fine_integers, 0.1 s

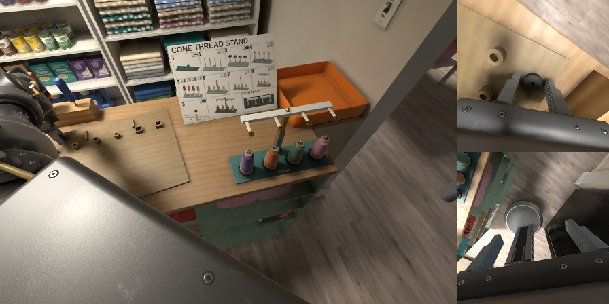R 362 -221 1269, 0 0 -100, 0 -100 0, 110. L 255 872 887, -1 -1 -100, 46 89 -1, 44. Base. Head 29 54. Camera 114 36 1525, 51 29 -81, 49 -87 0
36198,-22117,126923,-31400,-2,-8,11000,25457,87187,88658,-7425,-30481,115,4426,0,0,0,5112,9465

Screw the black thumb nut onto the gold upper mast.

36185,-22156,126913,-31403,-3,-30,11000,25511,87150,88538,-7432,-30493,90,4426,7,1,4,5105,9465
